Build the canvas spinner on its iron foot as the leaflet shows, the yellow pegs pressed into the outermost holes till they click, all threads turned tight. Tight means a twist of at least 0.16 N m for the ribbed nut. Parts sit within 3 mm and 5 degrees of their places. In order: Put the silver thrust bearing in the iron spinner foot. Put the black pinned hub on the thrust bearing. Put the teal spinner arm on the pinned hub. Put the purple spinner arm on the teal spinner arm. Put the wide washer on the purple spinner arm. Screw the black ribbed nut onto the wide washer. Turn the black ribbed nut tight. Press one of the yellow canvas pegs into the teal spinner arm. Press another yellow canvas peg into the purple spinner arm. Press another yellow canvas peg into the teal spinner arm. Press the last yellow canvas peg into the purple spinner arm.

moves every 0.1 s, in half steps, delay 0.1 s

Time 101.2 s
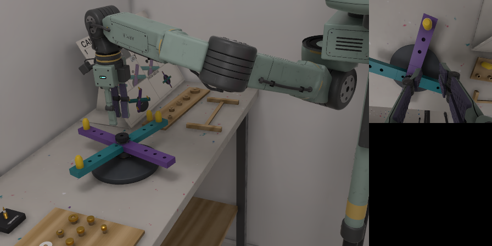C527 R451622506500600500529500596036e518570445

R537514592501478498500e469522531
R536516594503478499500e472506538
R539514597502478501500e475494546
R539516593500478500500e474498548
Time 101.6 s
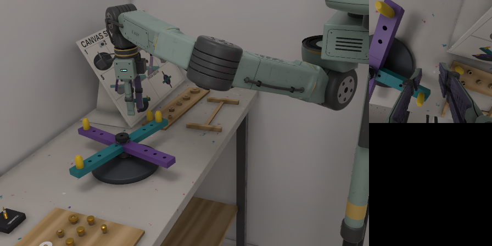C527 R459625527500600500513500599036e512571453

R535520587500480500500e468522547
R527524567500482500500e471530537
R518524545501486498500
R510516521503492499500
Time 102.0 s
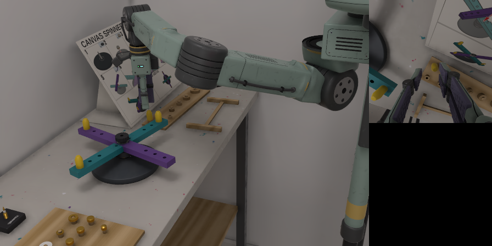C527 R465629544500600499498501600036e506574463

R504506506502498501500
hold
R500500500
R500504500
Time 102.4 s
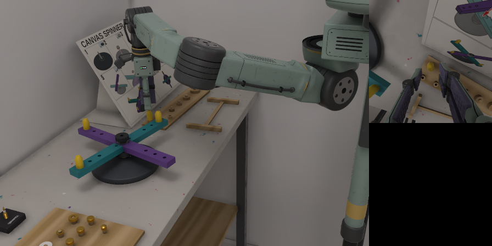C527 R466631545500600500496500600036e505575464

R500522500
R498542499500500500491
R498546499
R500538500
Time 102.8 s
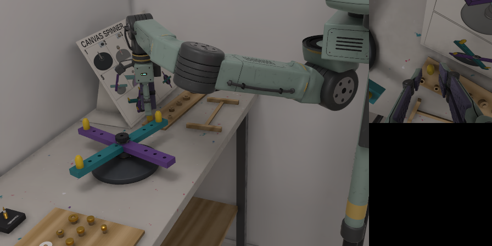C527 R466638545500600500496500600030e504578463

R502520501
hold
R500500500
R500500500500500500486
hold
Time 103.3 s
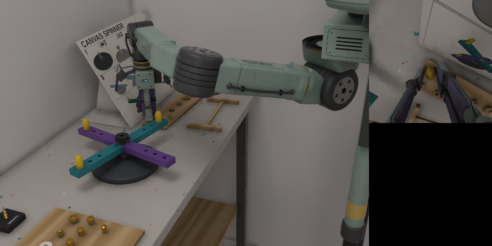C527 R466640546500600500496500600027e503579463

hold
hold
hold
hold
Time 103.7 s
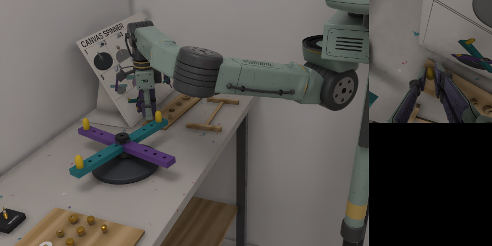C527 R466641546500600500496500600017e503579463

R500498500500500500492
R500490500500500500492
R500476500500500500492
R498454499
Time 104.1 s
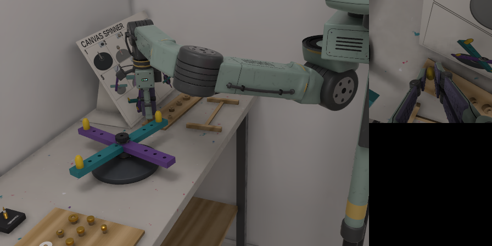C527 R466639546500600500496500600016e504579463

R499434497
R503418486500498500500
R506414470500494500500
R511434441500484500500
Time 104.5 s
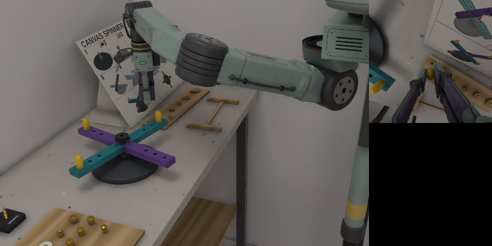C527 R467622542499600500495500600016e507571462

R516462414499474497500
R517480399499470497500
R517486397498470499500
R519490398498472499500
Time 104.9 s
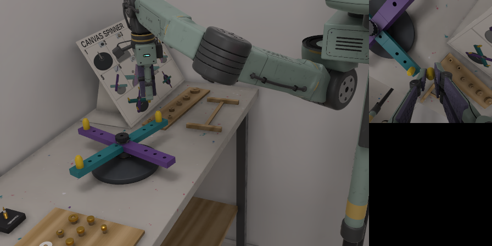C527 R470616525500600500477500597016e515567450

R519490398499472497500
R517490397501472498500
R517490397500472500500e558518437
R519490398498472499500e557522443
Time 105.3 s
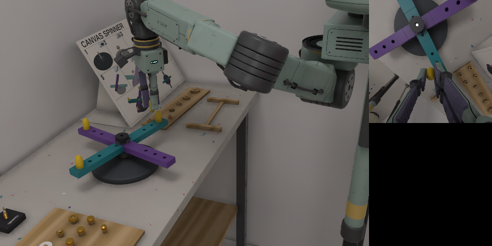C527 R474613503500600501457499590016e530566435

R517490397498472499500e562512451
R518490395498470499500
R518494400499470497500
R515516411499468497500
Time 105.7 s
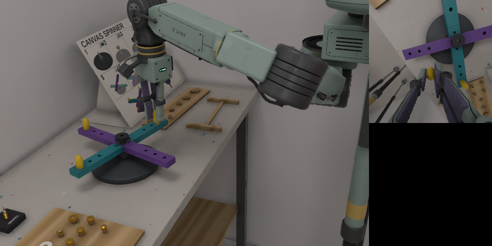C527 R479611480500600500438500579016e544569424

R512538426500468500500
R510550453499474502500
R504546482498482499500
R500534496498490499500
